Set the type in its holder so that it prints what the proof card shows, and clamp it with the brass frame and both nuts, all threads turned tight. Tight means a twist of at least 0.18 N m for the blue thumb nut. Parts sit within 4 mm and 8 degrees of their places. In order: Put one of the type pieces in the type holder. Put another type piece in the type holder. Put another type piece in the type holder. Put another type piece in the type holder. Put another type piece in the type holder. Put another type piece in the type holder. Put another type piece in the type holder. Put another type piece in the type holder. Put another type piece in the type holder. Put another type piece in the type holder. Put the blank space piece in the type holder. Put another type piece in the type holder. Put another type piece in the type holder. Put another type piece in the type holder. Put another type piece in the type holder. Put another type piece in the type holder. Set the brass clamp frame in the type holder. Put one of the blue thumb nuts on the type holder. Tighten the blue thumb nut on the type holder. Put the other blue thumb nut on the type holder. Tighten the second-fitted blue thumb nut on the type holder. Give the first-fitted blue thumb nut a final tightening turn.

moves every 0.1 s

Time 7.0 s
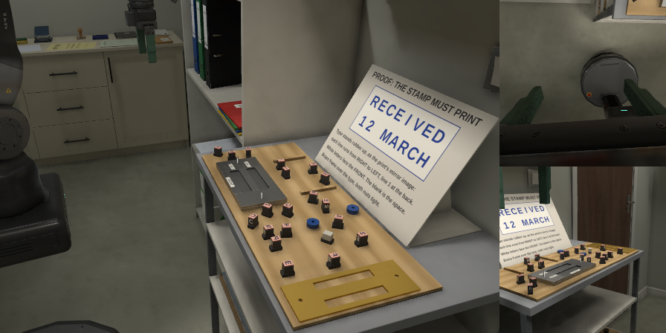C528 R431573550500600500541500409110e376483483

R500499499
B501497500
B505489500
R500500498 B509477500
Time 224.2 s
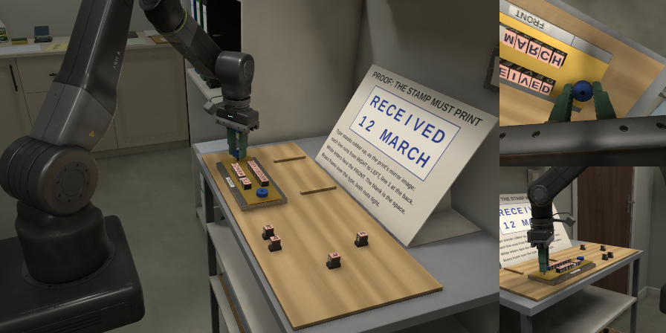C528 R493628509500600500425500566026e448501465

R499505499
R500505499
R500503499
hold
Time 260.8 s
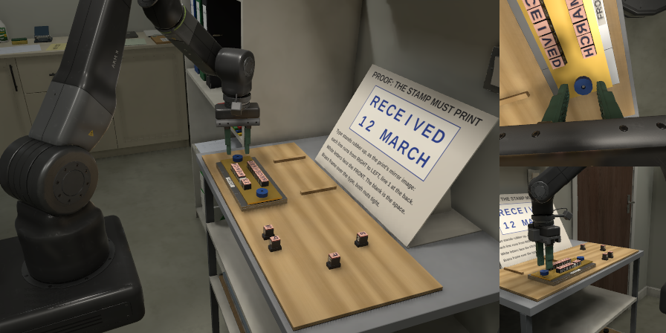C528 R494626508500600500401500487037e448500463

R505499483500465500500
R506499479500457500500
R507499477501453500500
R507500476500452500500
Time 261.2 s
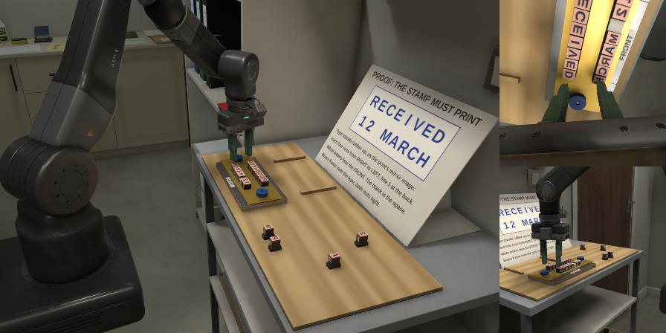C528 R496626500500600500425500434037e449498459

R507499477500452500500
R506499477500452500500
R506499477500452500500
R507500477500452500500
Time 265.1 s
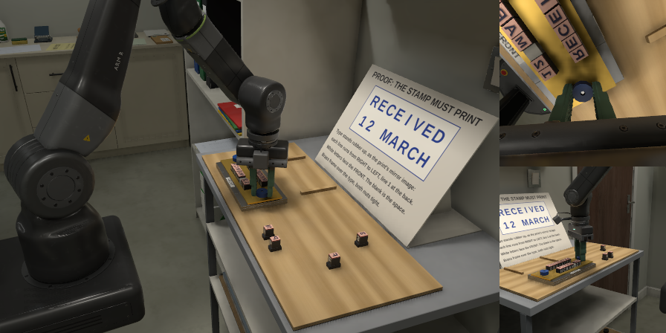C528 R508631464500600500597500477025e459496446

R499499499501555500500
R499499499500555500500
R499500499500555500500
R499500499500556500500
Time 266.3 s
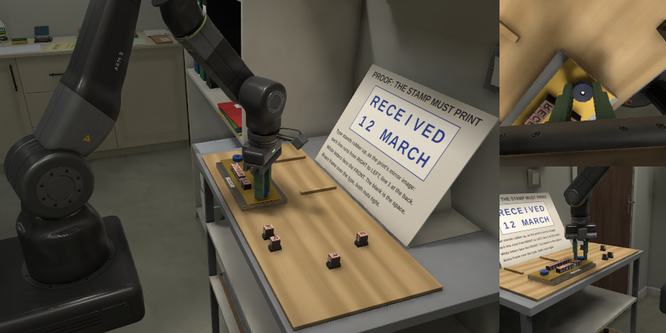C528 R508631463500600500455500411025e460496446

R499500500500519499500
R499500500500519499500
R499500500501519500500
R499500501501519500500
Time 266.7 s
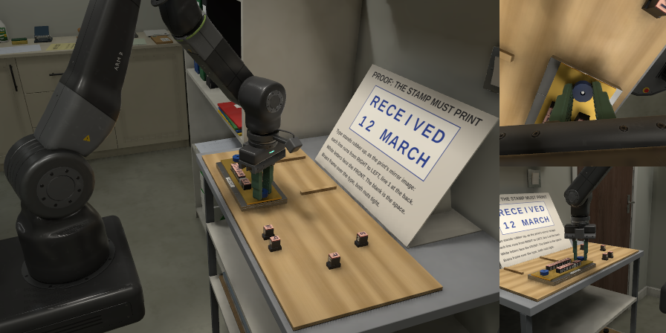C528 R508631463500600500433500426025e460496445

R499500501500520500500
R499500501500522500500
R499500501500534500500
R499500501501544500500
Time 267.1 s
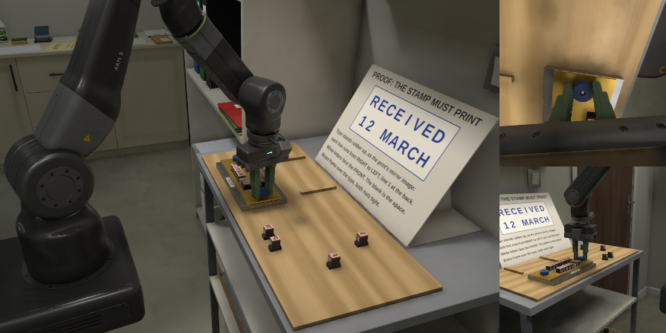C528 R508631463500600499411500454025e460496446

R499500501501532500500
R500500499500513500500
hold
hold
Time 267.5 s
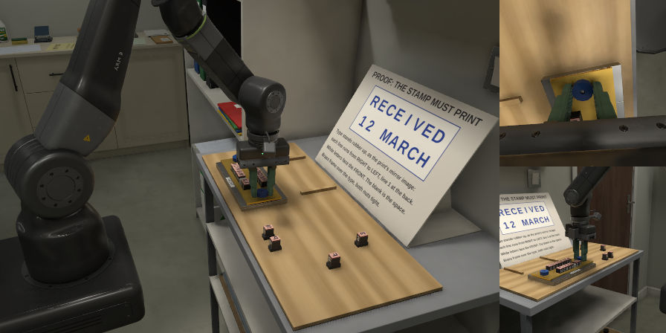C528 R508632464500600500402500480027e460496446

R500499499500507499500
R500499499500513499500
R499499500500515500500
R499500500500515500500
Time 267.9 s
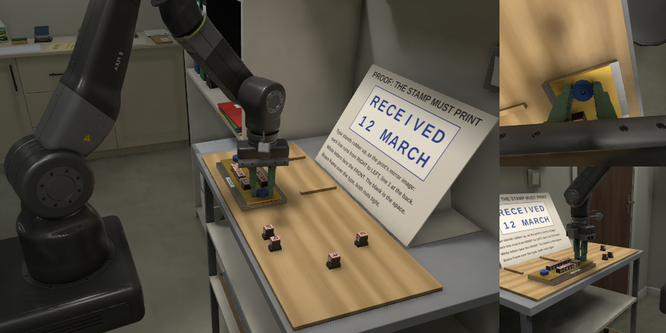C528 R508632464500600500400500494027e459496446

R500500499500516500500
R500500499500515500500
R499499499500509500500
hold
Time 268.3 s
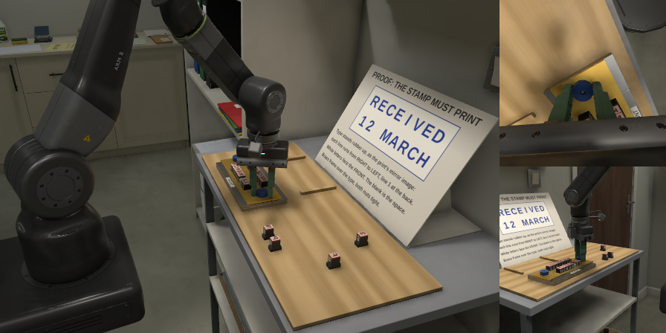C528 R508632464500600500401500513026e460496446

hold
R499499500500507500500
R499499500500514500500
R500499499500517499500
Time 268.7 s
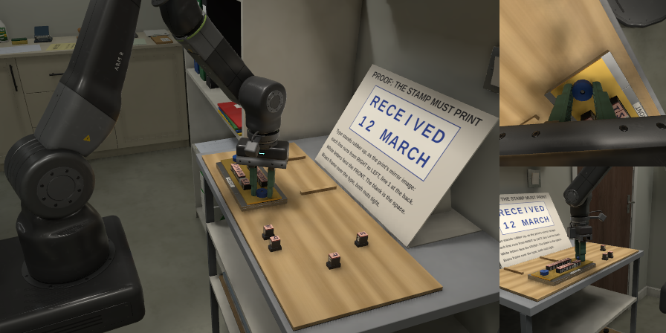C528 R508632464500600500403500524025e460496446

R499499499500516499500
R499500499500511500500
hold
hold
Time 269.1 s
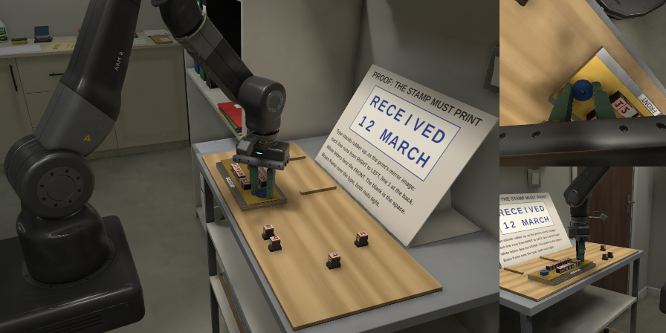C528 R508632464500600499407500537025e460496446

R499500499501501500518
hold
hold
hold
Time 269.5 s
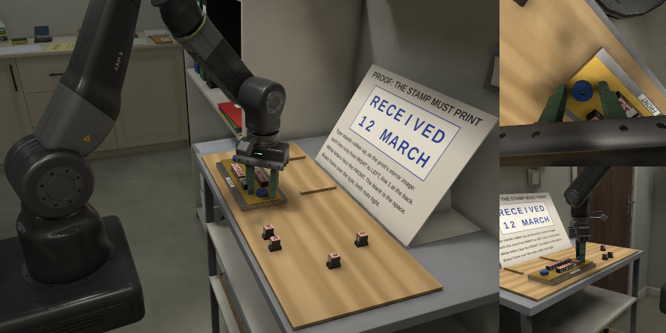C528 R508632464500600500407500538043e460496446

R500498500
R500492500
R499486500
R498479501
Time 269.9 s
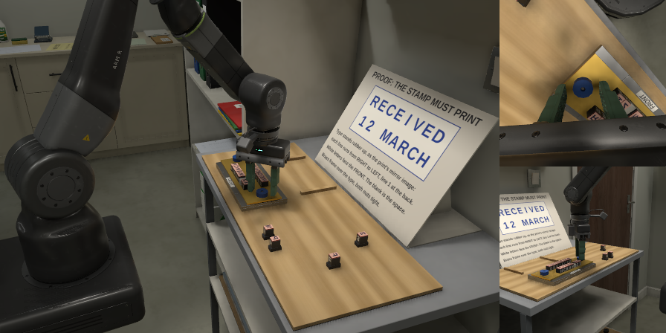C528 R508629464500600500408500538043e458495444

R497474504
R495469511
R493467519
R490467528
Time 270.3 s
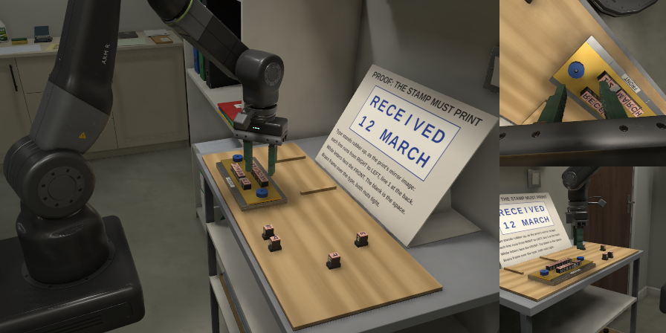C528 R507616469500600500408500538043e450490440

R488467534
R487469534
R489472530
R492479522500500500500
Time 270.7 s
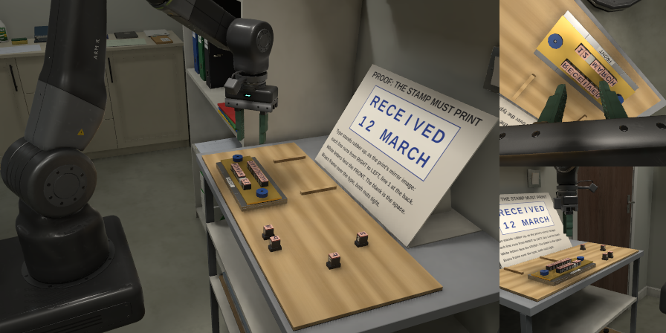C528 R502604483500600500408500538043e442488440

R495487514
R497494506
R499498501
hold
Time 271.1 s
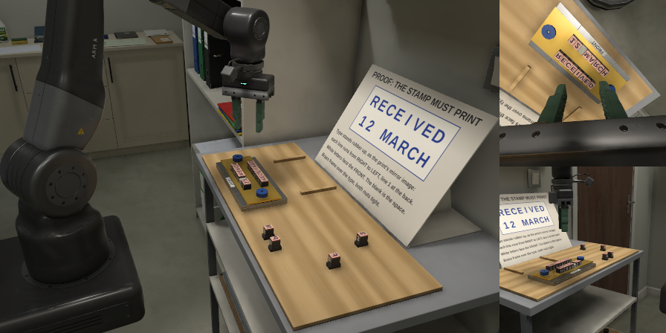C528 R500600486500600500408500538043e441488440

hold
hold
hold
R500500499
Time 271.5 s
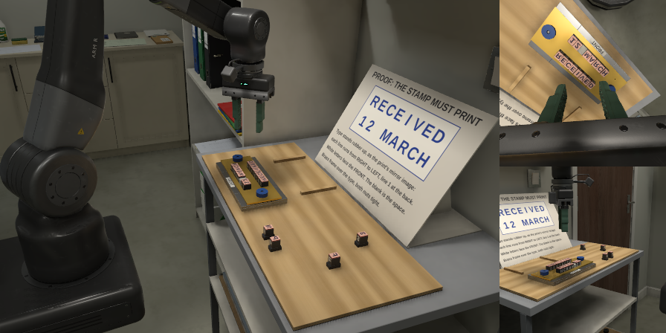C528 R501600486500600500408500538043e441488440

hold
hold
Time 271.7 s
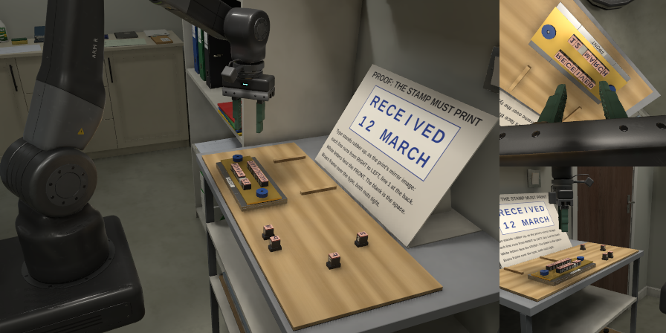C528 R501600486500600500408500538043e441488440

hold
hold
hold
hold
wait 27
done
